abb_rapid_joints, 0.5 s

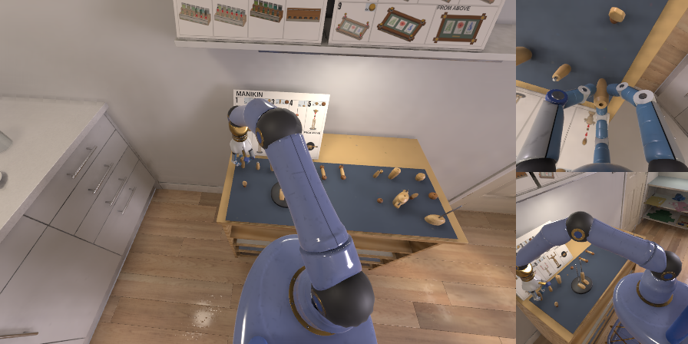R joints -28 57 2 71 -2 52 -53, 570 278 66, 0 0 -100, 14 99 0, 19, tips 0 -18 147, 15 8 146, -15 8 147. Torso joints 576. Base. Camera 12 158 789, 57 5 -82, 9 -100 0
MoveAbsJ [-27.7,57.2,1.6,70.9,-1.6,51.8,-52.7], vmax, fine, tool0;
g_MoveTo 19.0;
Set_thumb [0.0,-18.3,146.5];
Set_index [15.0,8.0,146.4];
Set_middle [-15.1,8.2,146.5];
Set_torso [575.8];
Set_base [0.0,0.0,0.0];

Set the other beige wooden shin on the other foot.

MoveAbsJ [-27.3,49.9,0.8,75.9,-1.0,54.4,-49.9], vmax, fine, tool0;
g_MoveTo 4.2;
Set_thumb [0.0,-13.2,144.4];
Set_index [8.0,5.1,143.4];
Set_middle [-8.1,5.3,143.5];
Set_base [0.0,-0.1,0.0];
